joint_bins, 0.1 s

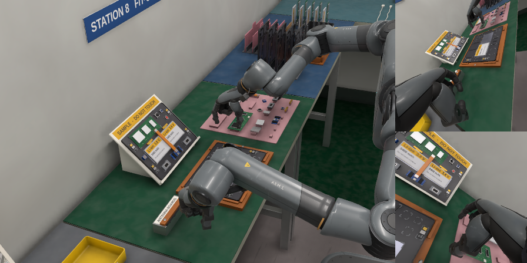R joints 61 46 -72 114 35 -89 94, 575 -58 65, 0 -2 -100, 97 -24 0, 40, tips 17 8 123, 27 85 125, 6 44 75, -13 40 67. L joints -2 67 11 106 91 -74 -36, 501 428 76, 0 -1 -100, -70 71 -1, 9, tips 17 -28 107, 26 -64 109, 6 -44 74, -13 -40 66. Torso joints 586. Base. Camera 184 1219 869, 31 -79 -53, -94 -34 -5

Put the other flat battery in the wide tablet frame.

122 142 133 130 130 138 119 105 128 128 128 128 128 128 128 128 128 128 128 128 128 128 128 128 128 128 128 26 128 128 128 128 128 128 128 128 128 128 128 128 128 128 128 128
